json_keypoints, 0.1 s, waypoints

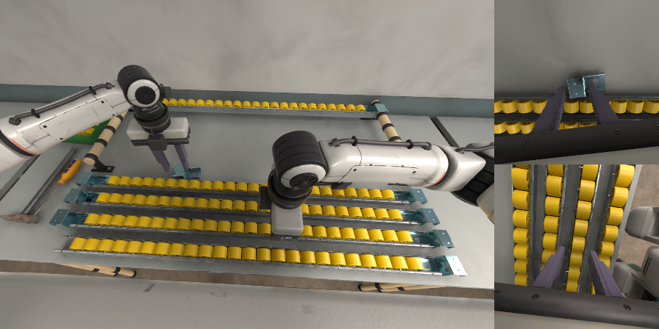R 300 -57 60, 0 0 -100, -100 1 0, 47. L 464 230 54, -1 3 -100, 12 -99 -3, 45. Base. Head 3 54. Camera 143 3 524, 58 3 -81, 5 -100 0
{"right": {"points": [300.4, -56.7, 180.4, 333.6, -57.4, 60.4, 267.1, -56.7, 60.5]}, "left": {"points": [464.8, 226.9, 173.6, 467.9, 198.0, 52.8, 460.0, 262.0, 54.6]}, "base": [0.0, 0.0, 0.000], "head": [0.050, 0.949]}

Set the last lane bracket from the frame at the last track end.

{"right": {"points": [300.1, -56.1, 179.7, 333.2, -56.8, 59.6, 266.7, -56.2, 59.7]}, "left": {"points": [464.0, 229.5, 171.7, 468.2, 198.5, 51.0, 459.5, 265.5, 52.4]}, "base": [-0.5, 0.0, 0.000], "head": [0.068, 0.945]}
